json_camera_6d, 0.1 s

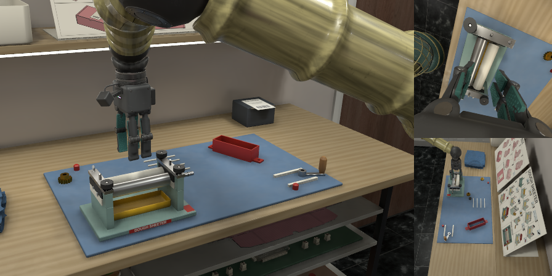R -162 19 1008, -2 94 35, -55 -30 78, 46. Base. Camera 562, 3 -93 -37
{"arm": {"position": [-0.162, 0.019, 1.008], "rotation": [-0.833, 0.182, -0.523, -0.553, -0.302, 0.776], "gripper": 0.046}, "base": [0.000, 0.000, 0.000]}

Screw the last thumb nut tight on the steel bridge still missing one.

{"arm": {"position": [-0.145, 0.008, 1.043], "rotation": [-0.572, 0.279, -0.771, -0.820, -0.208, 0.533], "gripper": 0.049}, "base": [0.000, 0.000, 0.000]}
